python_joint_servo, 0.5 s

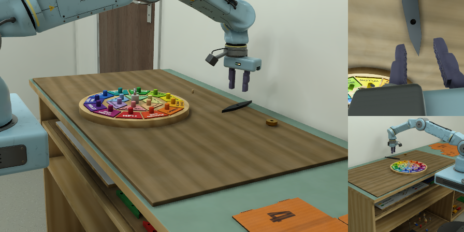R joints -3 68 4 46 -26 76 -34, 766 57 838, 3 0 -100, 33 -95 1, 34. Torso joints 495. Base. Camera 3 -894 1126, 48 82 -31, 87 -50 4
arm.servo_j([-0.057, 1.182, 0.075, 0.801, -0.459, 1.334, -0.589])
arm.gripper.move(0.034)
torso.move(0.495)
base.move(0.000, 0.000, 0.000)

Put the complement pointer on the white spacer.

arm.servo_j([-0.059, 1.238, 0.072, 0.778, -0.449, 1.288, -0.563])
